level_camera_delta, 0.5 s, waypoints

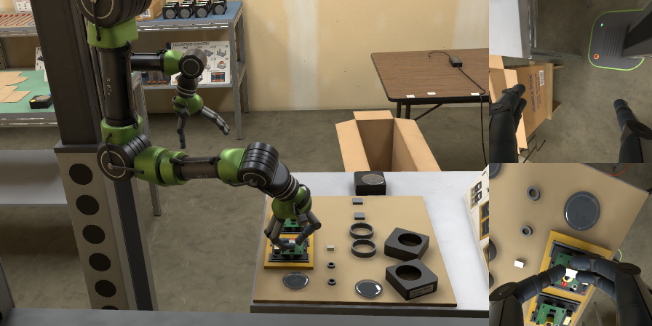R 62 778 1110, 0 100 0, -95 0 -32, 8, tips 0 -14 130, 12 8 130, -12 13 131. L -172 732 1646, 33 94 -4, -94 34 11, 126, tips 0 75 145, 12 -74 147, -12 -74 147. Base. Camera 1762, -3 45 89, 100 6 0

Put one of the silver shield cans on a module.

R498507499500502500497t500501499i500500500m500497499 L500500500 B500500500
